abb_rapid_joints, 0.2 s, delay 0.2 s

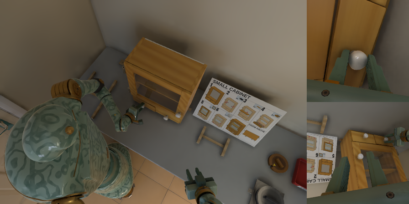R joints 66 34 -28 85 138 -128 0, 534 -190 329, 2 66 -75, -100 5 2, 30. L joints 20 37 -69 118 18 -141 -109, 381 274 56, 66 62 -42, -27 -33 -91, 29. Torso joints 358. Base. Camera 363 -218 1181, 8 41 -91, 98 -20 -1
T_ROB_R: MoveAbsJ [65.8,34.1,-27.5,84.7,137.6,-128.3,0.0], vmax, fine, tool0;
T_ROB_R: g_MoveTo 29.9;
T_ROB_L: MoveAbsJ [19.9,37.4,-68.5,117.7,18.4,-140.8,-109.3], vmax, fine, tool0;
T_ROB_L: g_MoveTo 29.5;
Set_torso [358.3];
Set_base [0.0,0.0,0.0];

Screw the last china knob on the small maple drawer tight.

T_ROB_R: MoveAbsJ [66.0,33.9,-27.5,83.9,137.5,-128.5,-0.4], vmax, fine, tool0;
T_ROB_L: MoveAbsJ [29.7,39.5,-79.7,117.5,32.7,-149.7,-145.4], vmax, fine, tool0;
T_ROB_L: g_MoveTo 25.8;
Set_base [-0.3,0.2,0.1];
